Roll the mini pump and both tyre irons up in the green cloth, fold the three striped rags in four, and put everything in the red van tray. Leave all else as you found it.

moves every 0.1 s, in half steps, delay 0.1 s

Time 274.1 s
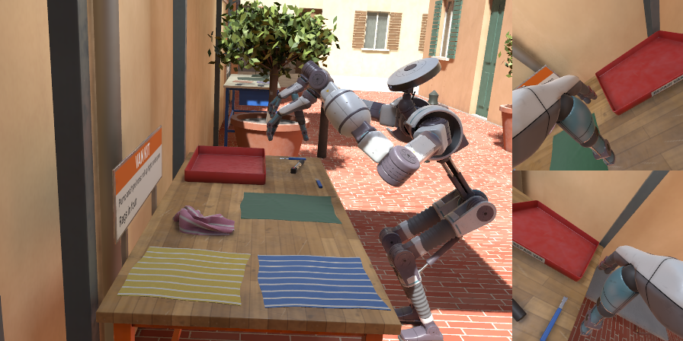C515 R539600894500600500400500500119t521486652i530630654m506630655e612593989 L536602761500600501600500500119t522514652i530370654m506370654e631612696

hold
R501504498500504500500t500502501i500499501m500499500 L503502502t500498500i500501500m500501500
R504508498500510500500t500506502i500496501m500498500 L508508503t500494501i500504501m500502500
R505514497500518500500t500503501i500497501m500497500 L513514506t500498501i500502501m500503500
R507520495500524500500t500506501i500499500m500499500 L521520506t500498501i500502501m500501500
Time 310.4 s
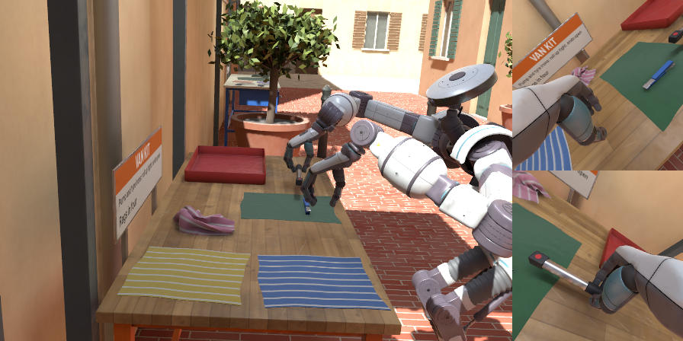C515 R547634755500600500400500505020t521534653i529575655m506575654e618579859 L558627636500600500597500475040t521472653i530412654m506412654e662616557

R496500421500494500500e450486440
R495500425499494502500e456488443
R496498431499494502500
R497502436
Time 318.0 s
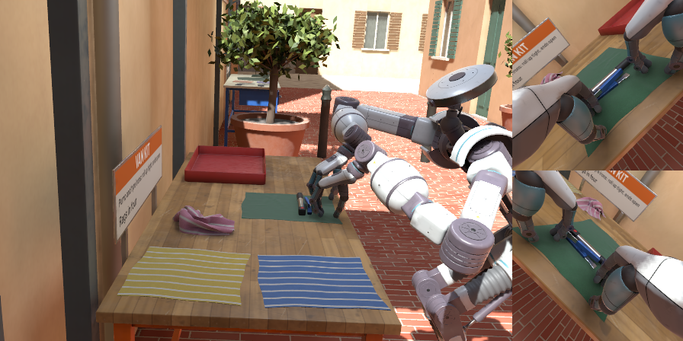C515 R571650721497600499404497474031t521532653i530584655m506584654e605585844 L570650674497600501597504474032t521468653i530416654m506415654e646634569

Lt500501500
hold
Rt500500501i500499500m500498500 Lt500499500i500501500m500501500
R498502499t500501500m500499500 L497502500i500499500m499500500
R496502499t500507499i500495499m500497499e500494500 L494502501t500494499i500503500m500501500
R494504498t501516496i500490497m500495498 L493502502t501486497i500508498m500504499
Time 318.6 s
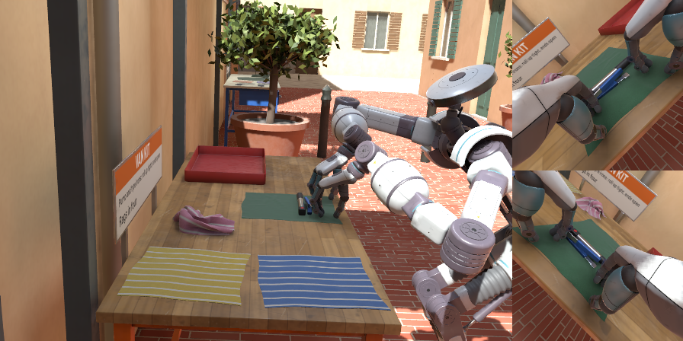C515 R571650721497600499404497474030t521533653i530583654m506583654e605584843 L570650674497600501597503474031t521467653i530416654m506416654e646634569

R494502498t502517495i500489497m500494498 L493502502t501484496i500510498m500505499
R494500498t502518494i500488497m500493498 L494500501t502482495i500512497m500507498
R494498498t501511497i500493498 L496498502t501487496i500509498m500506499
R496500499t500508498i500495499m500496499 L496500502t499511504i500494502m500500501
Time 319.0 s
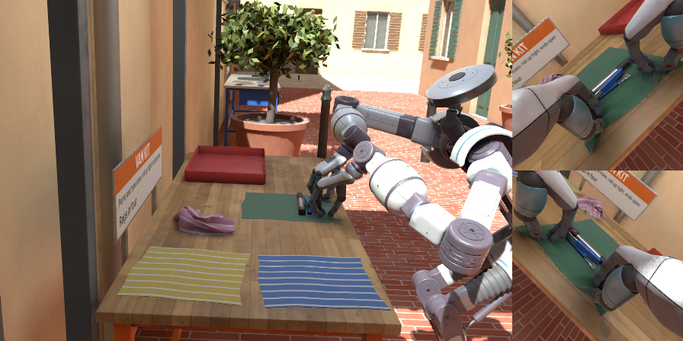C515 R570650720497600499404497474000t523553648i530569651m506576652e604584843 L568651674497600501597503474002t523448648i530429652m506422653e645635569

R496500499t498485506i500508504m500503503 L494500501t498512505i500495503m500501502
R494500498t498488505i500505503m500501503 L494500501t499508504i500498502m500502501
R494500498t499494504i500502502m500499502 L494500501t499499502m500504501
R496500499t500502501i500497500m500496500 L496500502t500496500i500504500m500505500
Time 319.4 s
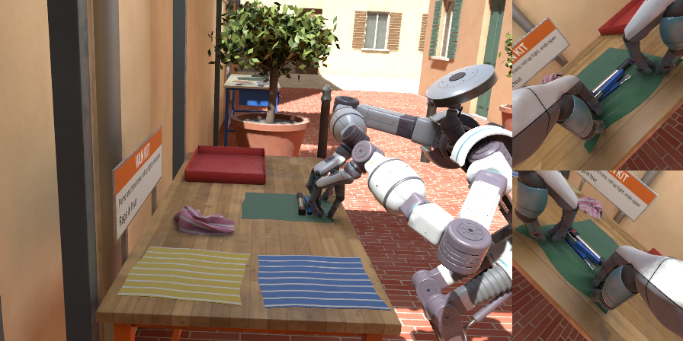C515 R569650720497600499404497474010t521544652i530575654m506576654e604584843 L567650675497600501597504474012t522457653i530425654m506425654e644635570

R496502499t500504500i500496500m500495500 L496502502t500494500i500504500m500505500
Rt500505500i500496500m500495500 L496502502t500494500m500505500
Ri500496500m500495500 Li500504500m500505500
Rt500503500i500496500m500495500 Lt500495500i500504501m500505500
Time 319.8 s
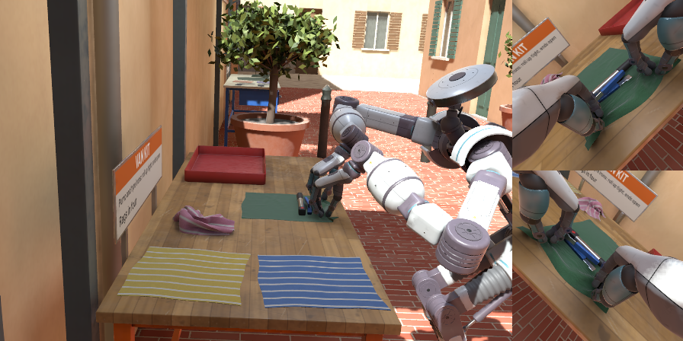C515 R568650720497600499404497474001t521548653i530570654m506570655e604584842 L567650675497600501597504474001t521451654i530429654m506431655e644635571

Rt500504500i500495500m500495500 Lt500493499i500504500m500505499
Rt500504500i500495500m500495500 Li500506500m500505500
Rt500505500i500495500m500495500 Li500507499m500505500
Ri500495499m500498499 Li500507499
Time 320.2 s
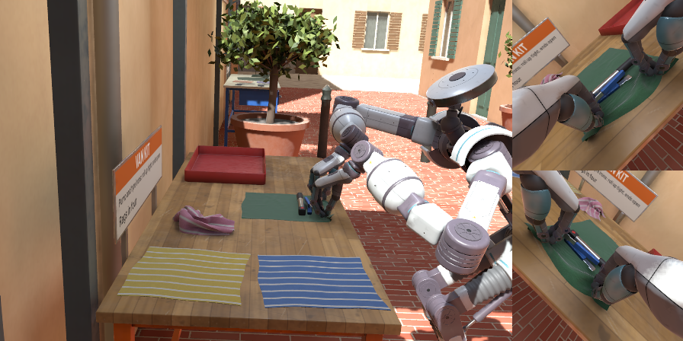C515 R568650720497600499404497474000t521551654i530566655m506564655e604584842 L567650675497600501597504474000t521447654i530433656m506436655e644635570

Rt501513496i499491497m500496498 Lt501488496i499509496m500503498
Rt502523490i499484493m501493496 Lt502477491i499515493m501506496
Rt504529487i499481491m501491495 Lt504470487i499519491m501508495
Rm501492496
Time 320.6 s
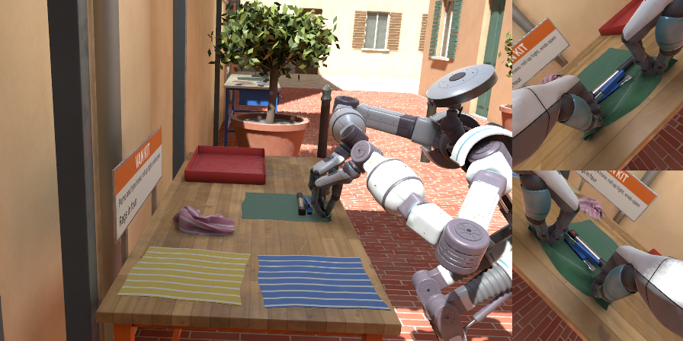C515 R568650720497600499404497474000t520554653i531564655m506561653e604584842 L567650675497600501597504474000t520446653i531436655m506439654e644635570

hold
Rt503523490i492489495 Lt503479491i492510496
Lt503480491i493510495
Ri494487494 Li494513494
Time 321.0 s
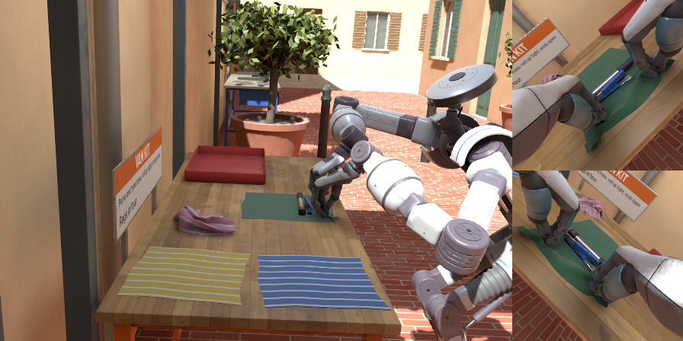C515 R568650720497600499404497474000t520559651i533561654m506562654e604584842 L567651675497600501597504474000t520438651i533439654m505438654e644635570

Ri498483492 Li497516492
Lt502511502i498497500m501498500
Lt502511503
Ri493488494
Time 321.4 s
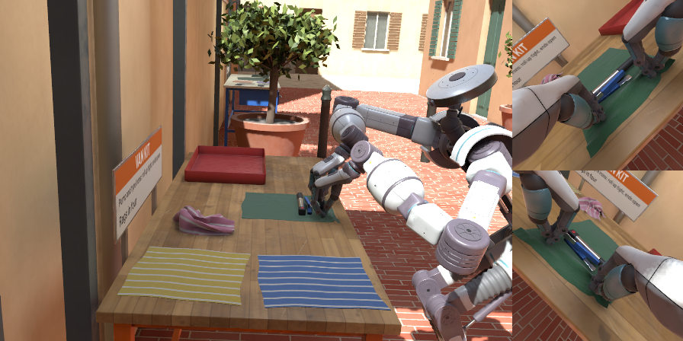C515 R568650720497600499404497474000t521561651i537558653m506562654e604584842 L567651675497600501597504474000t520438650i533438654m506437654e644635570

Ri492489495 Lt503496498i497508497m501504498
Lt503500499i499506498m500503499
Ri496485493 Lt502506501i500502500m499501500
Rt506519491 Lt501509502i500498501m499498501
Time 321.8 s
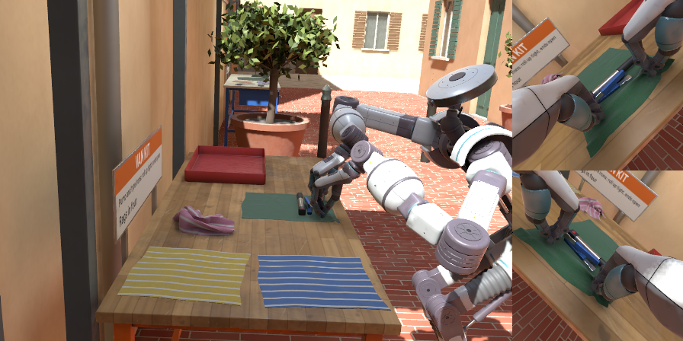C515 R568650720497600499404497474000t518562651i530562654m506563655e604584842 L567650675497600501597504474000t519439649i532438654m505437654e644635570

Li500498501
Ri495486493 Lt500507501i501498501m499497501
R498500499 L500498500t500508501i501497501
R498496499i497485493 L498494499m499497502
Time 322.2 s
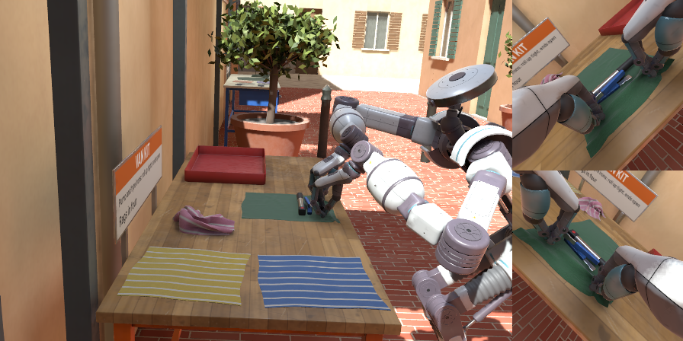C515 R568650720497600499404497474000t518562650i530561654m506564655e604584842 L567650675497600501597504474000t518441649i532438654m504437654e644635570

R497490500 L497490500t499508502i501496502m499496503
R497484500 L497486500m499497502
R497484500 L497484500
R497488500i495487494 L497486500t502491497i499507497m501503498
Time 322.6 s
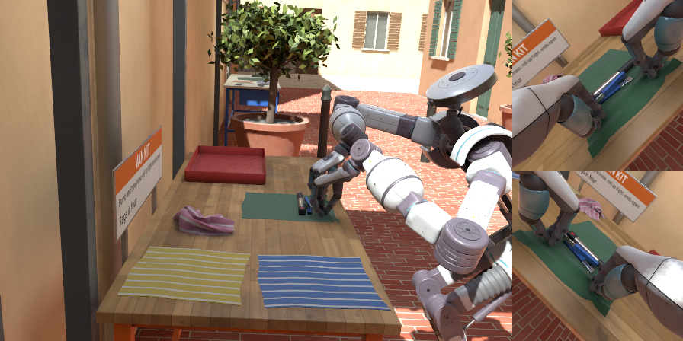C515 R568648720497600499404497474000t520563650i534559653m506564655e604583842 L566648675497600501597504474000t517448650i533434656m503434656e643634571

R497494500 L497492500t504481493i498514494m502507496
Ri494488494 Lt504478491i498514493m502509495
R500500500t501489503i495506501m500501499 Lt503487495i498508496m501505497
Lt501497499i498500500m501503499
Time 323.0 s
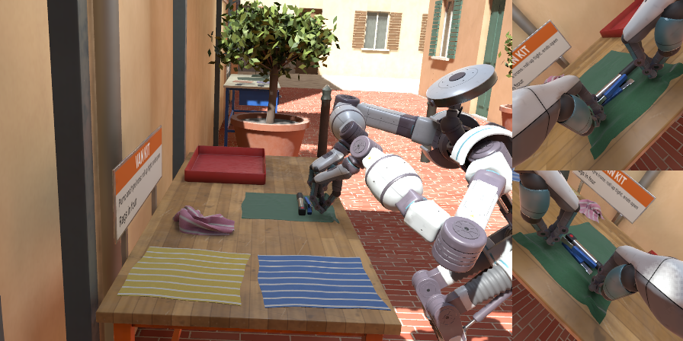C515 R567647720497600499404497474000t519563650i531560654m506564655e604582843 L566647675497600501597504474000t519439648i534442652m503436655e642634571

Rt503490503i500503501m500500499 Lt500505502i498495503m501500500
Rt503498500i500497499m500496498 Lt500508503i499494503
Rt503494501i501500500m500498499 Lt500507502m501500500
Rt502490502i501503501m499500500 Li501497501m500500501
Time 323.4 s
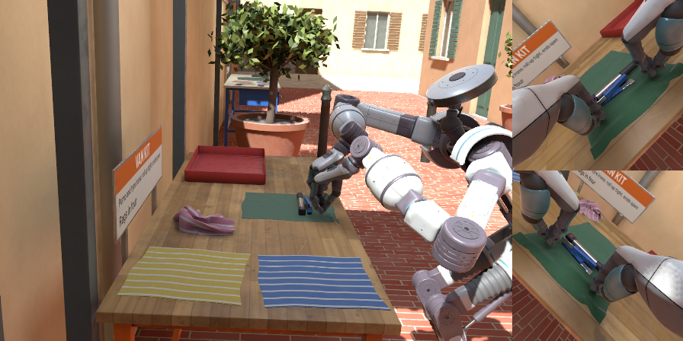C515 R567646720497600499404497474000t518562649i531561653m505565655e604582843 L566647675497600501597504474000t518442649i533437655m504435655e642634571

Rt501492502 Lt500506501m499500500
Rt501492502i501504502m499501501 Li501499501
R500498500t500489502i502506503m499503502 L501498498t500504501i500496501m499499500
Rt500487502i503508503m499505502 L501496498t501505501i500497500m500497500
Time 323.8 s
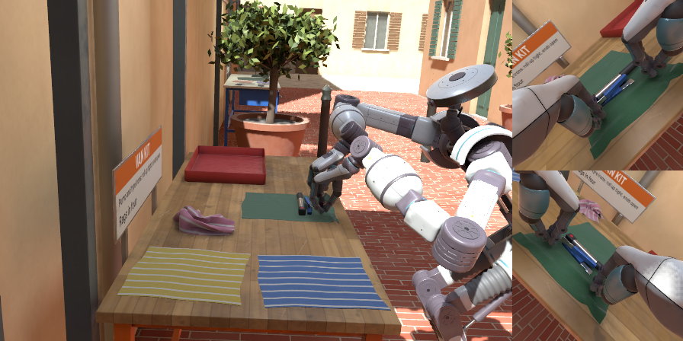C515 R567646720497600499404497474000t518560648i532560654m504564654e604582843 L566647675497600501597504474000t518448650i534435656m503435655e642634571

R502496501t500482503i503512503m498510502 L503492500t501509502i499493500m501492500
R503496502t500492502i501509502m500504500 L503490500t501505502i499495500m501496500
R503494502t501494501i500509501m501504499 L504490498t501505502i499490501m501495500
R503494500t502498501i500506500m502501499 L504490498t501502501i499496500m501498500
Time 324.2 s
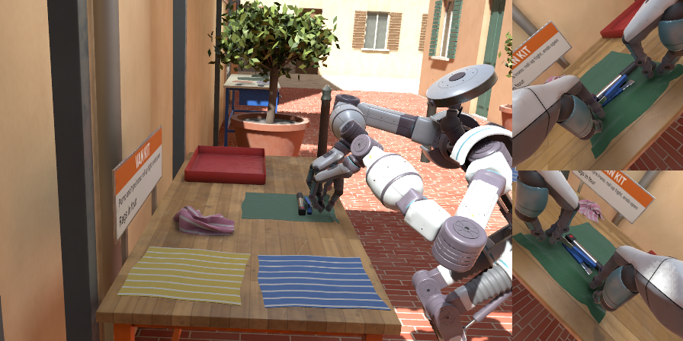C515 R568646720497600499404497474006t518544651i534569657m503572656e605582843 L566645675497600501597504474006t519456652i532430656m504429655e642633571

R503494500t502496501i498507500m501504499 L504488498t501505500i499495499m501495499
R502494501t501500501i498507500m501501500 L504488498t501501500i499501498m501500499
R502494501t501497501i499505499m501503500 L503490500t501503500i499497499m500497500
R503494502t501501501i499506500m501499500 L504492501m500498500
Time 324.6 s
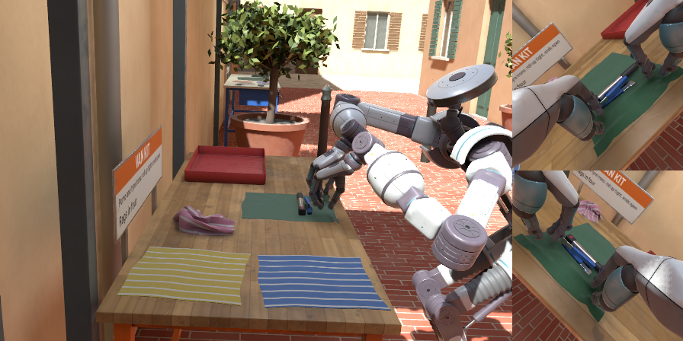C515 R568644720497600499404497474011t520542652i531571657m504575655e605581843 L567642674496600501597504474013t520459653i531426655m505426654e642632571

Rt501497501i499507499m501503500 L503492500t501505501i499495500m500495500
R502498501t501495500i499508498m501505499 L503494500t501507501i499493500m501493500
R500498500t501491500i499508498m501509499
Rt501490500i500509499m500510500
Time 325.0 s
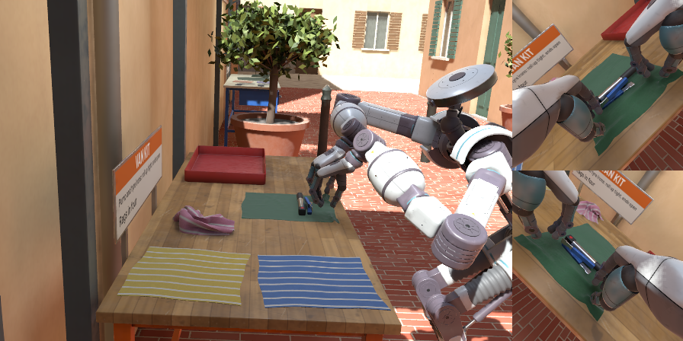C515 R569644720497600499404497474021t521538653i530579655m506579655e605581843 L568641675497600501597504474026t521465653i530419655m506419655e641632571

Rt500489500i500510500m500510500 Lm500499500
Rt500490500i500509500m500509500
Ri500506500m500506500
hold
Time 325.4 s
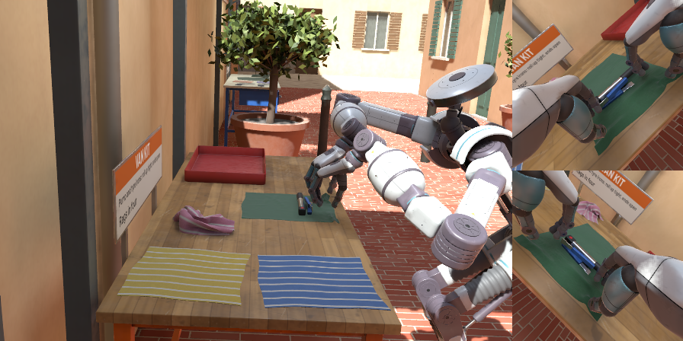C515 R569644720497600499404497474046t521525653i530591655m506591654e605581843 L568641675497600501597504474029t521467654i529417655m506417655e641632571

hold
hold
Lt500505501i500493502m500504497
Lt500519502i498478503m501519483
Lt500535501i495466501m502528460
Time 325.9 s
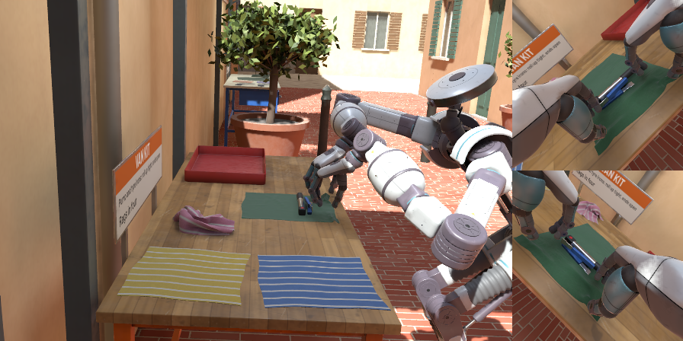C515 R569644720497600499404497474050t521523653i530593655m506593655e605581843 L568641675497600501597504474037t521474655i529407657m506425648e641632571

Lt500537498i493468497m502520454
Lt500527496i494477495m502507461
Lm501500480
Lm500500491
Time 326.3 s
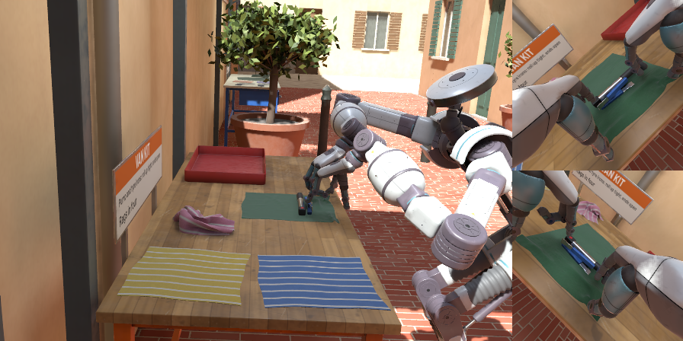C515 R569644720497600499404497474050t521523653i530593655m506593655e605581843 L568641675497600501597504474083t521512652i522373654m509445596e641632571

hold
Rt500501500i500499500m500499500 Lt500499500i500501500
R496502502 L498500499
R490506503t500503500i500498500m500498500 Lt500495501i500501500
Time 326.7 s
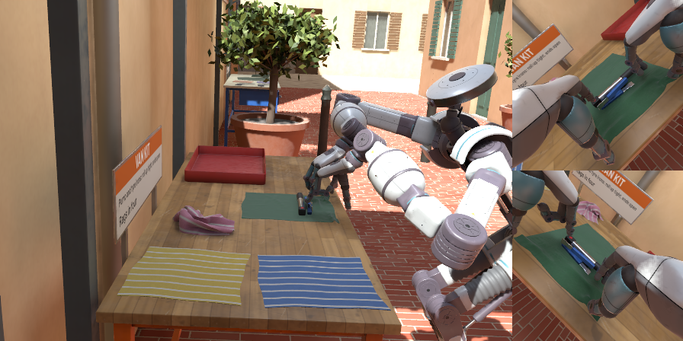C515 R568644720497600499404497474048t521523653i530592655m506592655e605581843 L568641674497600501597504474080t521512652i522377655m508445593e641632571

R489510504i500498500m500499500 L497500498t500494501i500501500
R491510505t501507499i500496499m500498499 L498500496t500493502i500502501m500500499
R495510503t500501500i500499500m500499500 L498502496t500498500i500497499
R499510502t500499500 Lt500496500i500499499
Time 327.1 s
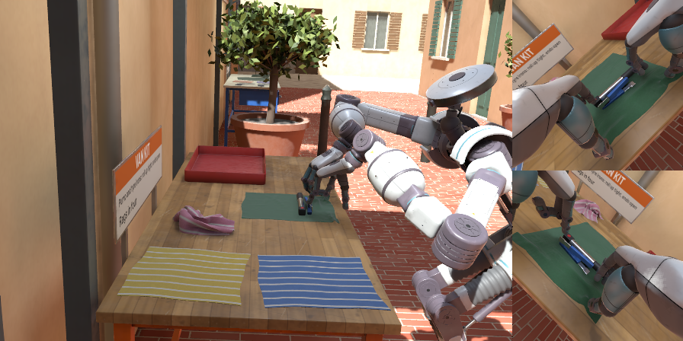C515 R566646721497600499404497474041t522528653i530589654m506590654e605582844 L567641674497600501597504474072t521505654i522380656m508445593e642632570

R500510500 L497502498500500497500t500494499i500504499
R500508500 L497502498t500491500i500508500m500500501
R500508500e500498500 L498504499t500490500i500509500
R500508500e500498500 L500504497t500489500i500510500
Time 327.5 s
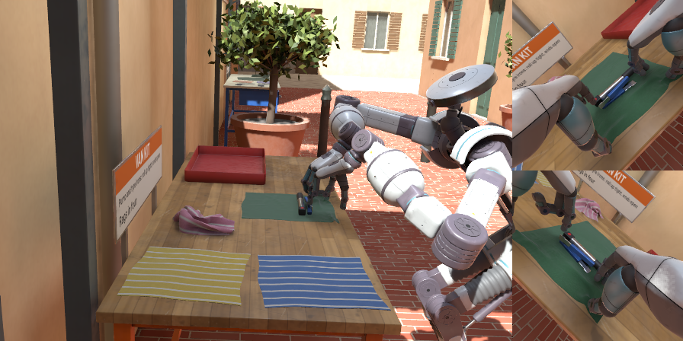C515 R566648721497600499404497474044t521526653i530590655m506590654e605583844 L567642673498600501597502474059t522496653i522388655m508445593e642632571

R501508498 L500504497t500489500i500510500
R500508500 L497506498t500490500i500510500
R500508500 L497506498t500490500i500510500
R500506500 L500504497t500491500i500510500
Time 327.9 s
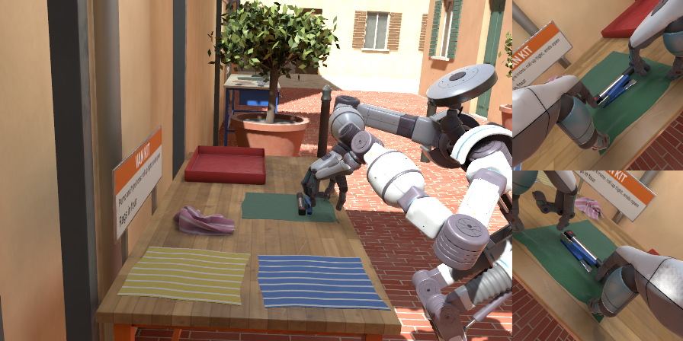C515 R566649721497600499404497474044t521526653i530590655m506590654e605584844 L566643673498600501597502474039t522483653i522401655m508445593e643632570

R500506500 L501506498t500492500i500505500
R500504500 L500508497498500499500t500498500i500505500
R500504500 L500514497t500498500
R500506500 L498520499t500498499i500505499m500500499
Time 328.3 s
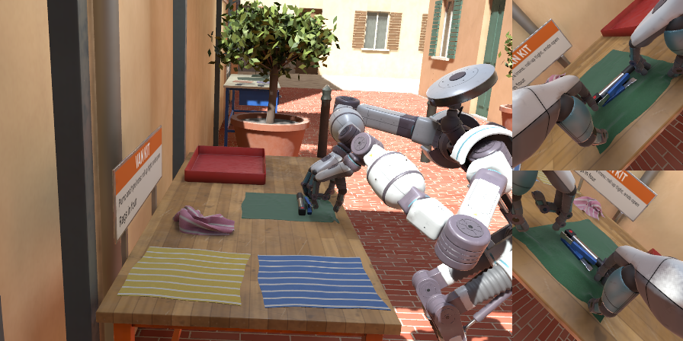C515 R566650721497600499404497474044t521526653i530590655m506590654e605584844 L567645672498600500597502474029t522477653i522408655m508445593e643632570

R500508500 L500526500t500492499i501510498m500500496
L501528498t500499500i500501500m500501500
L498524499m500500501
Rt501499501 L498518499i499496501m500500502e508498493
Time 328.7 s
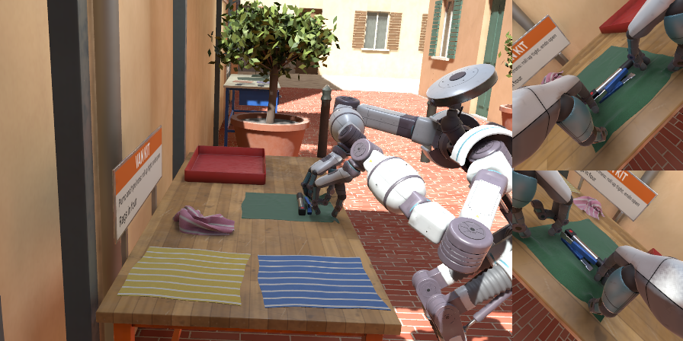C515 R567650721497600499404497474043t521526653i530590655m506590654e605584844 L567650672498600500597502474024t521473653i522412655m509446592e646634569

L500510500
Rt501498501 L500506500i500499500
hold
hold
R497508500t501500500i500499500 L497506500t500500501i500502499
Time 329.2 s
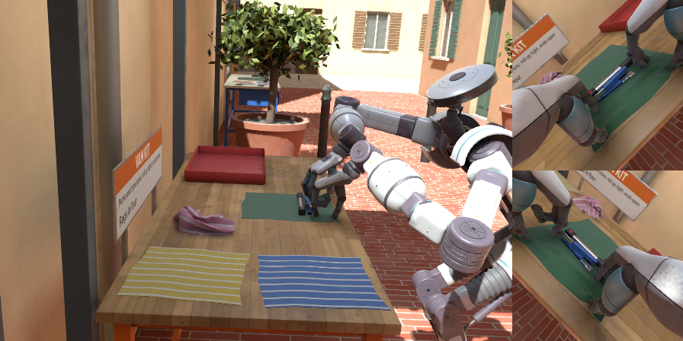C515 R566650721497600499404497474043t521527653i530590655m506590654e605584844 L567651672499600500597501474025t521473653i522410655m509446593e646633569

Rt501506499i500496499m500498499 Lt501495500i501508499m500500499
R496508499t501515497i500491498m500495499 L496506499t501486497i502515497m500500496
Rt502523495i500486497m500493498 Lt502483496i502516497
R494508498t502523494i500486497m500492498 L494506501t502479495i503518495m500500496
R496504499t502517495i500489497m500493498 Lt502481495i503517495m500500496
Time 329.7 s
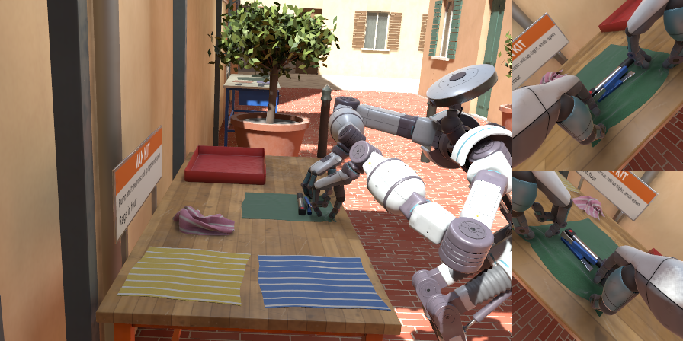C515 R566651721497600500404497474016t523544650i530578652m506584653e605585843 L566651672499600500597501474003t522459650i524427652m509446589e645634569

R497500500i500492498m500494499 L497500500m500500496
R497500500t500505499i500494499m500495500 L497498500t500493499i500506499m500500496
Rt500505499m500495500 L496500502t500495500i500504500m500500496
R498500499t500506499i499493499m500496500 Lt500496500i500503500m500500496
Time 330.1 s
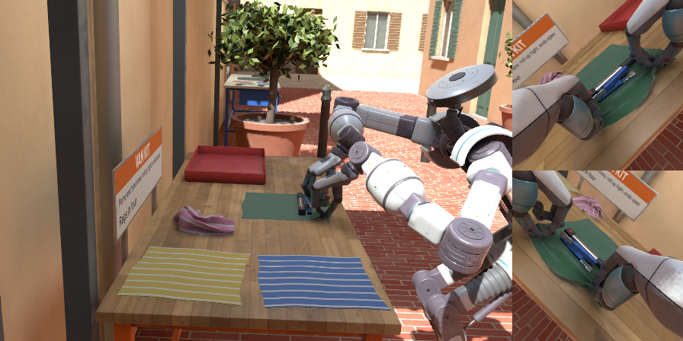C515 R565651721497600499404497474000t523554647i530572651m506577652e605585843 L565651672498600500597502474000t523450649i525434651m509446584e645634569

R497500498i499492498m500496500 L497500500t500498500i500503500m500500496
Rt500506499m500497500 L497500500t500499500i500502500m500499497
R497502500i500492498m500497500 L497502500i500501500
R497502500t501509497i500490497m500497500 L497502500t500498500i500502500
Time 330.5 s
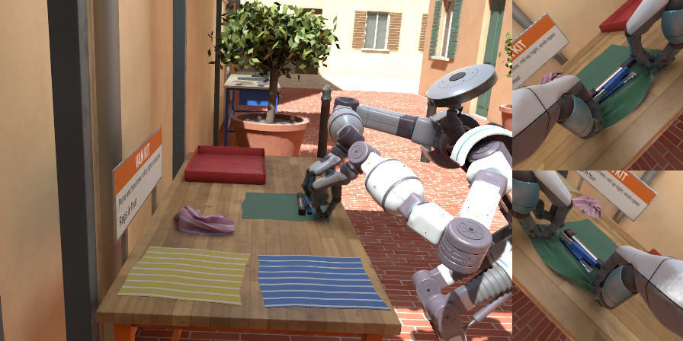C515 R565651721497600499404497474000t523554649i529571652m506572652e604585843 L565651672498600500597502474000t522451650i525434652m509445579e645634570

R496502499i500490497m500497500 L496502502t501493498i501507498
Rt501511496i500489496m500497499 Lt501489497i502510497
R496502499t502513495i500488496m500497499 L497502500t502484494i503515493
Rt502513495i500488496m500497499 L497502500t502483494i503516493
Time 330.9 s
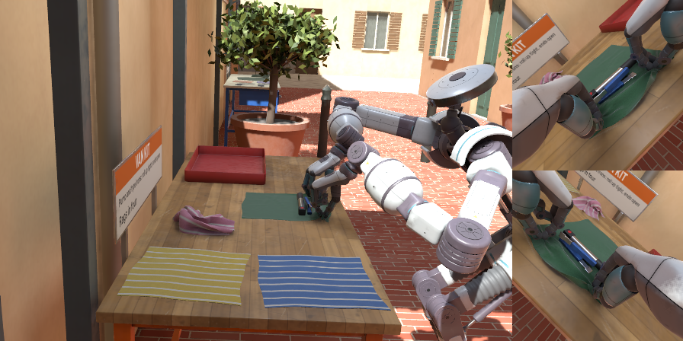C515 R564651721496600499404496474000t521556648i530568652m506569651e604585843 L564651672498600500597501474000t522450651i526435652m509445579e644634570

R498502499t503511496i499488496 L496502502t502482493i503517492
R498502499t503511496m500497500
Rt503512495 L497502500t502482493i502518492
Rt504513495i500487495m500497499
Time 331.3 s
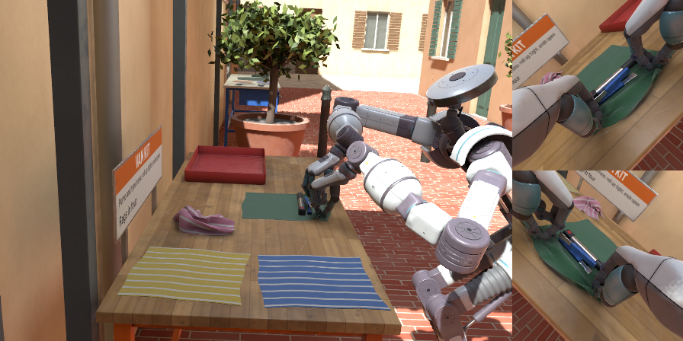C515 R564651721496600499404496474000t520557648i529568653m506567652e604585843 L564651673498600500597502474000t522449651i527435652m509445579e644634570

Ri500486495
Rm501497499 Lt502481493
Rt504513495m501496499
Li503519492
Rt504514494i498486494
Rm500496498 Lt503481492
Lt503480492i504520491
Ri500485494
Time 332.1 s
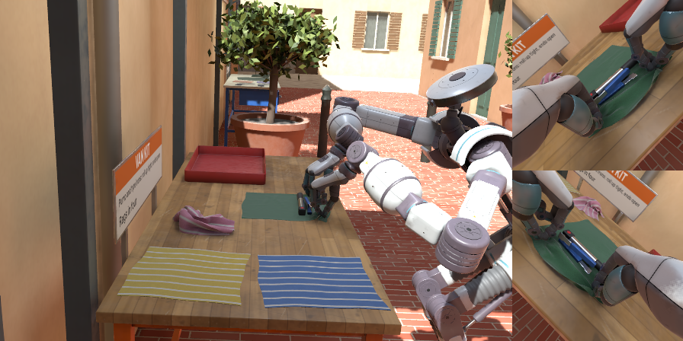C515 R564651721496600499404496474000t520557649i530568654m506566652e604585843 L564651673498600500597502474000t521449651i525435653m509445579e644634570

hold
R499496502 L500496497
R496488502 L498486496
R493478502500500497500 L495476496
R492472504501500496500 L492472497
R485470503501500496500e502478497 L486472499500500497500t500504502i499495502m500501514
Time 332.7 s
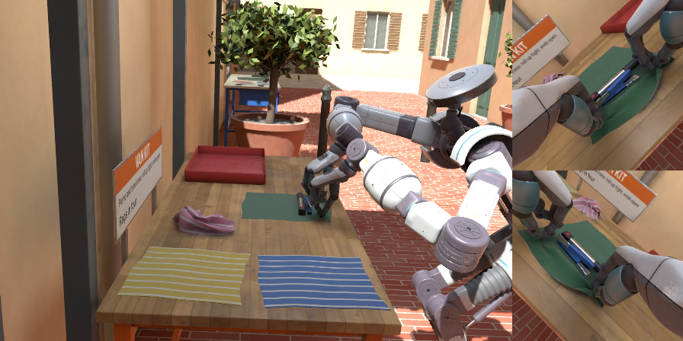C515 R563647721498600499404498474000t520558649i530567654m506565652e605583843 L563647672498600500597502474000t521449651i525435653m509445579e642633571

R480474500501500493500t504515494 L480474500501500493500t500501502i499498502
R474480500500500490500 L474478500500500490500t501499502i500500502
R469484501500500490500 L469484501500500490500t501499500i501503500
R464488500500500490500m500497499 L466488498500500490500t502487496i503514495m500500498
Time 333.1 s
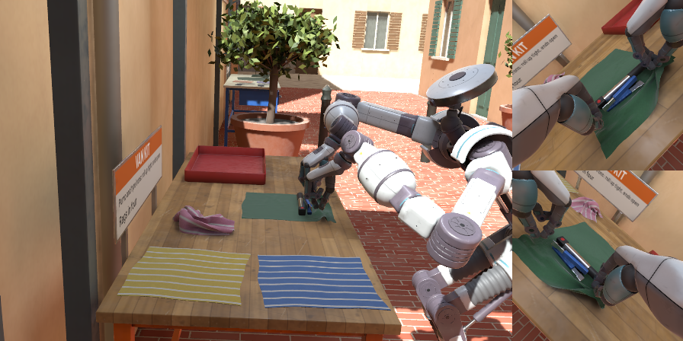C515 R558642721504600500404504474000t520558649i530567654m506565652e604580842 L558642672504600500597496474000t521451654i525432656m509446592e636632574

R473494499499500492500 L473494499499500492500t502481493i503519493m500501496
Ri499484494 L487498500t501486495i501513495
R497500500500500500500m501496498 Lt501494498i500505498m500500496
Rt501491504i500500501m500502502 Lt501497499i501502499m500500496
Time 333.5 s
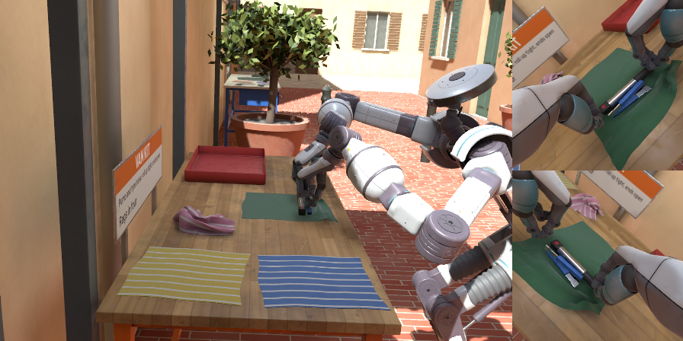C515 R554641721509600500404508474000t520558649i530567654m506565652e604580841 L554641672509600500596491474000t520449653i525435655m509447589e632632577

Rt501494504i500497500m500499502 Lt501497499m500500496
Rt501493503i500498500m500503502 Lm500499497
Rt502508498i499491497m500497499 Lm500499499
R502500501t502513495i499490496m500496498 L503500500t501498499i501502500
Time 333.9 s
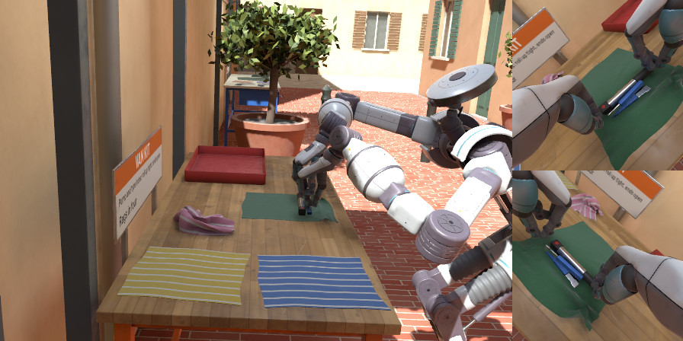C515 R554641721509600500404508474000t520551653i530566655m506567654e604580841 L554641672509600500596492474000t521450653i525434655m509446584e632632577

R509500505500504503500t502507498i499495498m500498499 L508500499500496503500t501501499i500499500m500500503
R517500508501508506500t502499500i500500499m500502500 L515500497499492504500t500503500i499497500m500500507
R526500513499512507500t501491501i500506500m500507501 L522500495499488507500t500508500i499491500m500500507
R530500514501514508500t501494501i500503501m500503501 L525500494500484510500t500504500i499496500m500500505
